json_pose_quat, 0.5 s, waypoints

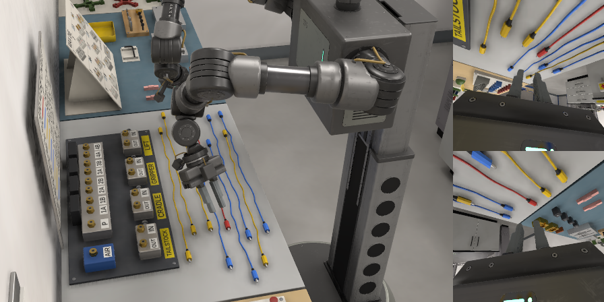R 410 -351 109, -37 -45 -81, 78 -62 -1, 21. L 428 180 85, -28 53 -80, -91 -41 4, 21. Base. Camera 686 1341 1135, -19 -78 -59, -97 23 1
{"right": {"position": [0.410, -0.351, 0.109], "rotation": [0.129, 0.858, 0.415, -0.275], "gripper": 0.021}, "left": {"position": [0.428, 0.180, 0.085], "rotation": [0.153, -0.794, 0.521, 0.275], "gripper": 0.021}, "base": [0.000, 0.000, 0.000]}

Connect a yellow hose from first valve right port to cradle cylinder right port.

{"right": {"position": [0.488, -0.389, 0.047], "rotation": [0.246, 0.664, 0.661, -0.249]}, "left": {"position": [0.490, 0.170, 0.047], "rotation": [0.235, -0.665, 0.667, 0.238]}}
